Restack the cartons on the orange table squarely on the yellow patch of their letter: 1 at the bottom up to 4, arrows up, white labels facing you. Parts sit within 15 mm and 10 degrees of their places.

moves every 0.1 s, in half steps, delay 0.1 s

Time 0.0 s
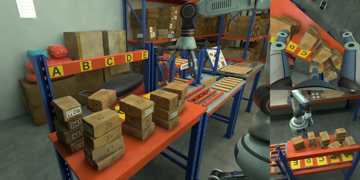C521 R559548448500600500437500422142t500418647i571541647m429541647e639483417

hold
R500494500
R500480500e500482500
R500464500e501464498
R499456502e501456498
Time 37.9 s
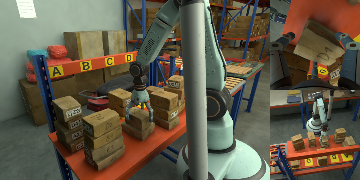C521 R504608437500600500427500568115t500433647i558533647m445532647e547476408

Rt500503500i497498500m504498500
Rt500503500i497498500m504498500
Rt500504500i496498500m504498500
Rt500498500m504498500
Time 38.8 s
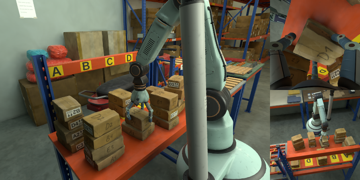C521 R504608437500600500427500568104t500435647i550529647m450528647e546476408

Rt500512501i489494500m513493500
Rt500509500i488494499m513493499
hold
R500488504500504500500i488495500
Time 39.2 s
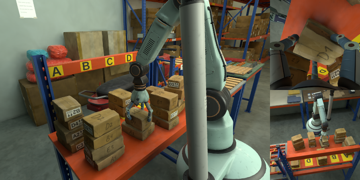C521 R504608437500600500427500568095t500443647i549527647m453526647e546476408

R500472509500510500500i489495500
R500448522500522500500
R501424538500536500500m512495499
R501406556500554500500
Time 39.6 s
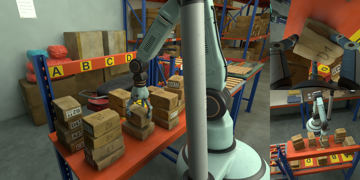C521 R504600440500600500436500577095t500443647i549527647m453526647e552474404

R499396569500566500500
R500402576500574500500
R502412581501578498500
R502436586501582498500
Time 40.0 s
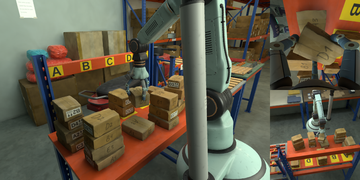C521 R504578456499600499482501598095t500443647i549527647m454526647e555473402

R500460589503588499500
R501486592503592499500
R502506595501594498500
R500518598500594500500
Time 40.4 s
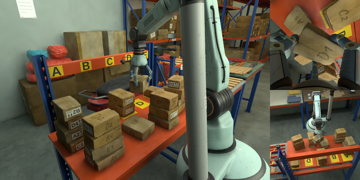C521 R504571475500600499548500588095t500443647i549527647m454526647e549477412

R500526598502596501500
R501528597503598499500
R499528596503596499500
R500534594503592499500
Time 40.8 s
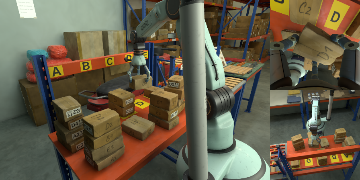C521 R504576497500600499595500532095t500443647i549527647m454526647e542485429

R501542592503590499500i488496500
R500558585503584499500
R499574573503574499500
R499594564503566499500
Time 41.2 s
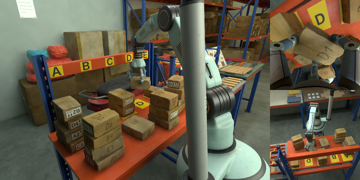C521 R504587517500600499595500467095t500443647i549527647m454526647e537497445

R499610555502556501500
R500614545502546501500
R499604533502534501500
R498582521502522501500
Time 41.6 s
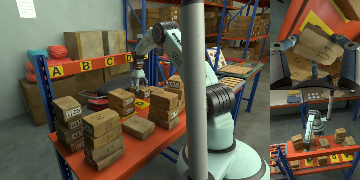C521 R504610528500600499574500433095t500443647i549527647m454526647e533512457

R499560511503512499500
R498536504
R498518499
hold
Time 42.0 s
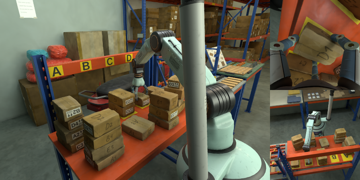C521 R504621531500600500568500427095t500443647i549528647m454526647e532517460

hold
Ri490497500m510496500
R498502499t500502500i496499500m504499500
R499490497t500499500i501500500m499500500
R502474496t500497500i503501500m498501500
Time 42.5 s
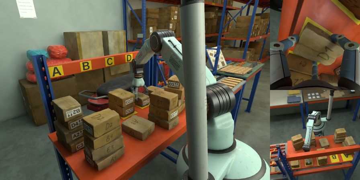C521 R504621531500600500568500427096t500443647i550528647m453527647e532517460

R506450487t500495500i504502500m496502500
R513432473t500486500i513508500m485510500
R522422455t500484500i513509500m484510500
R530416439498498499500t500490500i508506500m489507500
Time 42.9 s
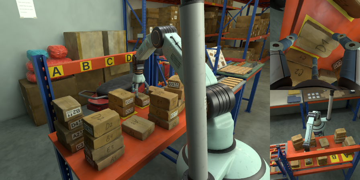C521 R506609526500600501568500427118t500432647i559533647m443532647e535506453

R537416425i503502499
R542422416498498499500
R541424413500496500500
R541426413
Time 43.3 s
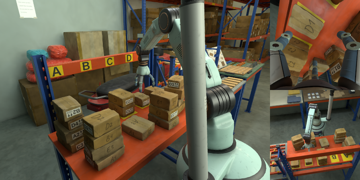C521 R514592510500600501570501428132t500426647i564536647m436537647e543488435

R544432410498496499500
R545444409
R547464405496498500500
R548486403496496500500
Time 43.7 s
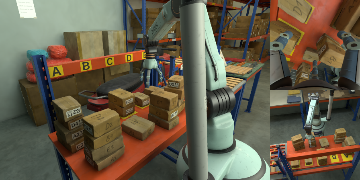C521 R524578490500600501571501430132t500426647i564536646m436537647e552477414

R544504410498496499500
R536514422
R527516442
R519512462498498499500
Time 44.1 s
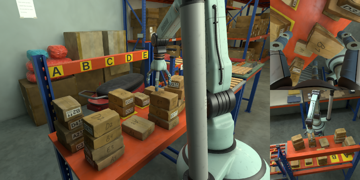C521 R533580472499600501573501431132t500426647i564537646m436537647e557473400

R508506484
hold
R500500500
hold
